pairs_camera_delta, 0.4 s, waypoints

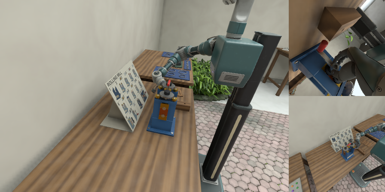R 137 15 989, -23 49 -84, 91 41 -1, 18, tips 15 31 124, 25 64 125, 6 64 125, -10 43 56, -22 41 51. Base. Camera 1362, 8 -87 -49

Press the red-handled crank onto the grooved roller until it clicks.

position x=-3 y=+4 z=-7 rotation rx=+0.1 ry=+0.1 rz=+0.0 grip=-15 thumb thumb_x=+5 thumb_y=+33 thumb_z=-14 index index_x=-4 index_y=-19 index_z=-8 middle middle_x=-1 middle_y=-17 middle_z=-9 ring ring_x=+0 ring_y=+0 ring_z=+0 little little_x=+0 little_y=+0 little_z=+0 | base forward=+0 left=+0 turn_left=+0.0
